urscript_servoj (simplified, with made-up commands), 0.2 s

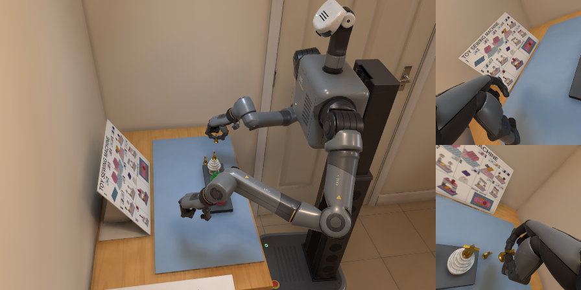R joints -12 16 -34 130 -29 -88 55, 431 -183 158, 7 -4 -100, 90 -42 8, 0, tips 17 34 108, 24 52 109, 6 44 67, -13 41 59. L joints 6 49 -19 117 42 -62 10, 537 247 151, 0 0 -100, -90 44 0, 29, tips 17 -15 108, 27 -77 109, 6 -44 74, -13 -40 67. Torso joints 757. Base. Camera 541 1135 1181, -7 -78 -63, -100 8 2
right: servoj([-0.2151, 0.2839, -0.5973, 2.2606, -0.4984, -1.5349, 0.9560])
right: rq_move(255)
right: set_thumb([0.017, 0.034, 0.108])
right: set_index([0.024, 0.052, 0.109])
right: set_middle([0.006, 0.044, 0.067])
right: set_ring([-0.013, 0.041, 0.059])
left: servoj([0.0967, 0.8474, -0.3390, 2.0424, 0.7392, -1.0901, 0.1663])
left: rq_move(178)
left: set_thumb([0.017, -0.015, 0.108])
left: set_index([0.027, -0.077, 0.109])
left: set_middle([0.006, -0.044, 0.074])
left: set_ring([-0.013, -0.040, 0.067])
set_torso([0.757])
set_base([0.000, 0.000, 0.0000])

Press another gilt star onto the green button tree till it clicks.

right: servoj([-0.1442, 0.2337, -0.6914, 2.2472, -0.5243, -1.5891, 0.9216])
right: rq_move(254)
right: set_thumb([0.018, 0.037, 0.106])
right: set_index([0.024, 0.049, 0.106])
right: set_middle([0.006, 0.045, 0.065])
right: set_ring([-0.013, 0.042, 0.058])
left: set_ring([-0.013, -0.040, 0.066])
